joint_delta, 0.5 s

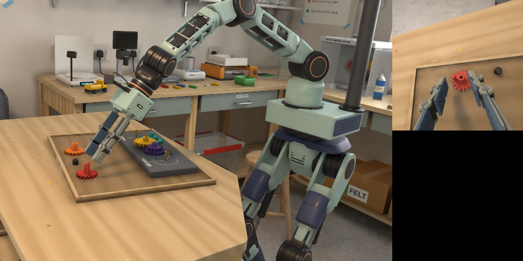R joints 20 58 26 68 -49 26 -145, 820 -96 76, 59 -10 -80, -16 -99 1, 42. Torso joints 327. Camera 1342 765 441, -68 -67 -28, -72 69 8

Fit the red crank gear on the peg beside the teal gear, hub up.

R489544496451497498497500
